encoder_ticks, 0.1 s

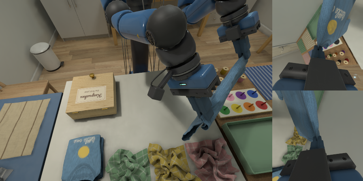R joints -18 38 76 15 -74 -111, 724 52 314, 51 43 -74, 57 48 67, 4. L joints -6 7 125 -29 -99 -57, 534 277 314, 51 43 -75, -57 -48 -67, 4. Torso joints 769. Base. Camera 840 -125 609, -58 4 -81, 12 99 -4
1844,2477,2910,2222,1203,782,4,1983,2127,3468,1720,927,1400,4,769,0,0,2048

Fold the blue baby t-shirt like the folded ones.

1844,2476,2911,2222,1203,781,2,1983,2126,3468,1719,927,1401,2,769,0,0,2048
